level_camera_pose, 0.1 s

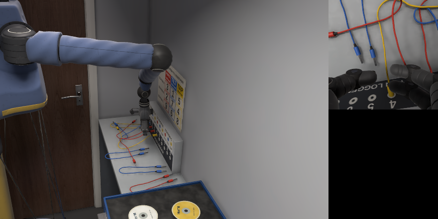R -58 1034 1734, 5 100 0, -6 0 100, 20, tips 0 -22 158, 15 20 160, -15 21 160. Base. Camera 1144, 3 45 89, 100 -6 0
R486758683505600500494500600020t500500500i500500500m500500500 B500500500

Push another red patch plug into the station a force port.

R483761674505600498529500596020
